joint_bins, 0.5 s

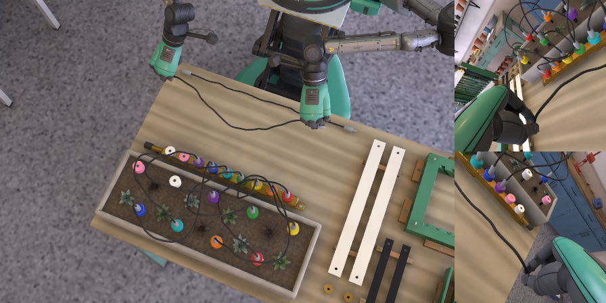R joints 134 70 -118 130 70 -79 56, 455 -256 137, -12 -21 -97, 99 0 -12, 0, tips 15 40 125, 17 55 127, 7 45 65, -10 42 58, -22 41 53. L joints 136 50 -114 126 74 -89 81, 462 182 176, -8 22 -97, -98 -22 3, 0, tips 15 -40 125, 16 -56 127, 7 -44 65, -10 -42 58, -22 -41 53. Torso joints 205. Base. Camera 1035 269 1413, -31 -20 -93, -39 92 -7

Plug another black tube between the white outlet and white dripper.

118 125 149 48 208 159 75 0 128 128 128 128 128 128 128 128 128 128 128 128 128 128 128 114 106 158 53 166 154 126 0 128 128 128 128 128 128 128 128 129 128 128 128 128 128 129 129 128 128 128
